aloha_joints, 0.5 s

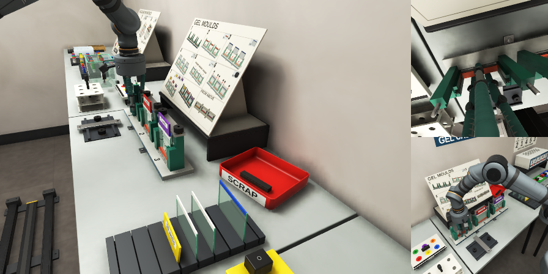R joints -1 -34 54 81 -14 52 -9, 583 255 31, 1 0 -100, 50 -87 0, 24. Torso joints 751. Base. Camera 410 -656 399, 40 79 -47, 90 -44 2
[-0.010, -0.597, 0.950, 1.407, -0.242, 0.907, -0.156, 0.19, 0.751, 0.000, 0.000, 0.000]

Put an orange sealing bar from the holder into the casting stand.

[-0.011, -0.596, 0.952, 1.406, -0.241, 0.906, -0.155, 0.31, 0.751, 0.000, 0.000, 0.000]
